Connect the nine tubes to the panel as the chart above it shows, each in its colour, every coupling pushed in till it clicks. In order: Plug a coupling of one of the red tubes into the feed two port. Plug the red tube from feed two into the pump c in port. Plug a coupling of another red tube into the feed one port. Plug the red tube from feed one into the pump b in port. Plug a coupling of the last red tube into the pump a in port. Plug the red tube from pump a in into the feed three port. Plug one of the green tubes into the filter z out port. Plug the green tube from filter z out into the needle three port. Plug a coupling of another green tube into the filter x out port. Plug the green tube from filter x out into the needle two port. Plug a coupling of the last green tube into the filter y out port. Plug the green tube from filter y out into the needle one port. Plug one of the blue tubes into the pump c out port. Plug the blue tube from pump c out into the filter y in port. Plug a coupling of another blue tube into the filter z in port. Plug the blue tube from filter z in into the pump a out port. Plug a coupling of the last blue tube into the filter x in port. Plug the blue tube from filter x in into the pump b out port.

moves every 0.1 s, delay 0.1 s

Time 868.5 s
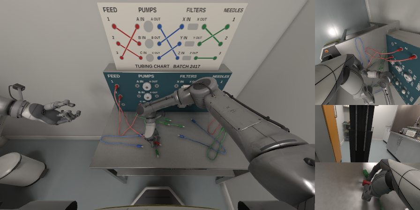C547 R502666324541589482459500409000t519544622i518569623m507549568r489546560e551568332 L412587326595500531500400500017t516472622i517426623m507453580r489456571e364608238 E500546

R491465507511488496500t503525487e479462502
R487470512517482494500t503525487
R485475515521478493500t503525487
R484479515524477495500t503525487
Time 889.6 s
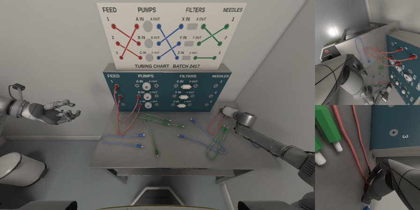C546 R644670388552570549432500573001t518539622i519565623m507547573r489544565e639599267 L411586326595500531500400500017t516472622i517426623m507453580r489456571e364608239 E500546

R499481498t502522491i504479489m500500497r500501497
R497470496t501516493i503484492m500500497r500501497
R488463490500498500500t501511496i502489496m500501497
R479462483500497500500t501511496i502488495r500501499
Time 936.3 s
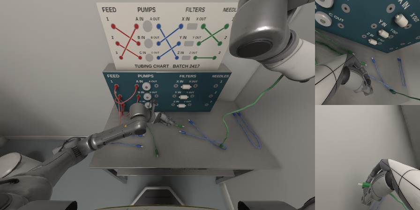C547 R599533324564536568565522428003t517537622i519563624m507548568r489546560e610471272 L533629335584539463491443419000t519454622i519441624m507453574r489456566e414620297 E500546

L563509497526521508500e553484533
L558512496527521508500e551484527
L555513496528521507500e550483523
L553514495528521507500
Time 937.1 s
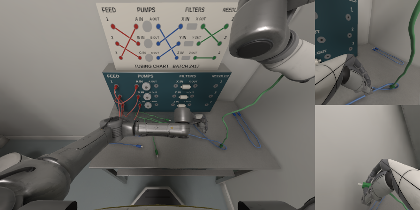C547 R598533324563536568565522428003t517537622i519563624m507548568r489546560e609471272 L576642332550579465448495414000t519454622i519441624m507453574r489456566e449609312 E500546

L523515485
L514510489e515505492
L506505495
hold
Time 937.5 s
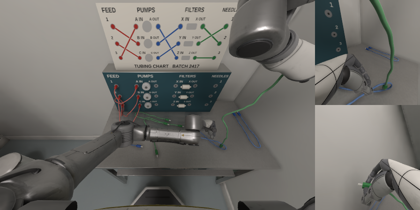C547 R598533324563536568565522428003t517537622i519563624m507548568r489546560e609471272 L587649326547582468444499417000t519454622i519441624m507453574r489456566e461611309 E500546

L499499499
hold
hold
hold
hold
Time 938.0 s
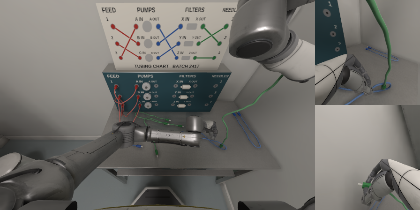C547 R598533324563536568565522428003t517537622i519563624m507548568r489546560e609471272 L587649326548582468445499417000t519454622i519441624m507453574r489456566e461611308 E500546

hold
hold
Rt504512496i502488494 L503503497i501501499e504498500
L507507494e508497500
L511511490501500500500e511496500
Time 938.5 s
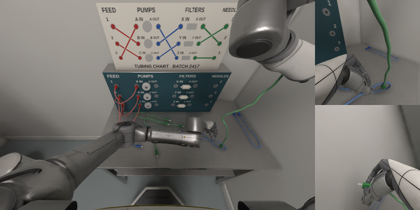C547 R598533324563536568565522428003t517537622i519563624m507548568r489546560e609471272 L589650325548582468445499417000t519454622i520441624m507453574r489456566e461611308 E500546

R499500499 L512514488i500502499e513495500
L510515491e511494501
L505515496e508494502
Rt504512496 L503514500e507492504
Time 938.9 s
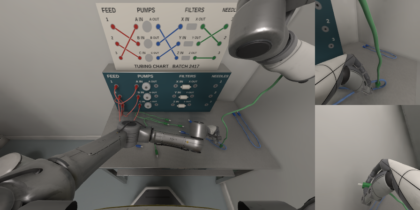C547 R598533324563536568565522428003t517537622i519563624m507548568r489546560e609471272 L593656322547582468445500417000t519454622i520441624m507453574r489456566e466610308 E500546

R498500498t504512496 L503512503t501493498i501506497e508490505
R499501498t504512496 L504510506t503484493i503515491e510488506
R499502499t504512496 L505509509t505476486i505523484m500499498r500499498e512487505
R499503499t504512496 L506509509t505476486i505523484m500500497r500499497e513487504
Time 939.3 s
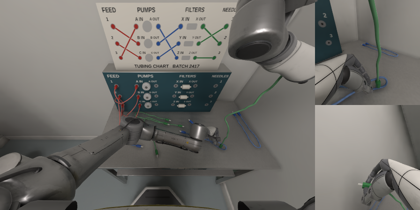C547 R598534324563536568565522428003t517537622i519563624m507548568r489546560e609471273 L595662324548582468445500417000t519452621i519442623m507453573r489455565e469606310 E500546

R499503499t504512496 L506509509t505477487m500500497e513492500
R499503498t504512496 L505509508i505523485m500500497r500499497
R498503498t504512496 L504509506t503476487m500499498
R498503498t504512496 L503509503t503476487i505524485m500499498
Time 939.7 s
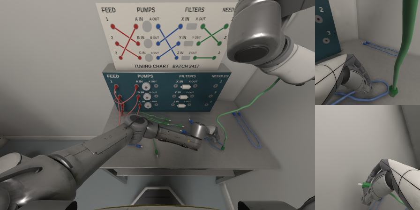C547 R598535324563536568566522428003t517537622i519563624m507548568r489546560e608471273 L598666328547582468445500417000t519451621i520442623m507453569r489454562e474603310 E500546

R499503499t504512496 L501509503t503476487
R499502499t504512496 L501508502t503477487r500500499
R499501499t504512496 L501505501t503477487i505523484
Rt504512496 L500502500t503476486
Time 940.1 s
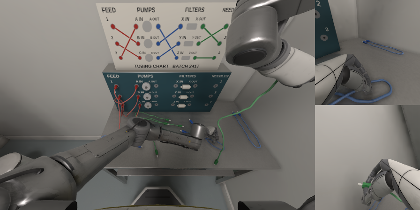C547 R598537324564536568565522428003t517537622i519563624m507548568r489546560e608471275 L599670329548582468445500417000t519452621i519442623m507452568r489454560e477604308 E500546

Rt504512496 Lt503476487
Rt504512496 Lt503476487
R499500499t504512496 Lt503476487
Rt504512496 Lt503476487
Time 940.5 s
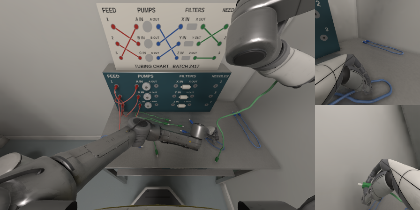C546 R598537324563536568565522428003t517537622i519563624m507548568r489546560e608472275 L599670330548582468445500417000t519452621i520442623m507452568r489454560e478604308 E500546

R499499499t504512496 Lt503476487
Rt504512496 Lt503476487
Rt504512496 Lt503476487
Rt504512496 Lt503476487
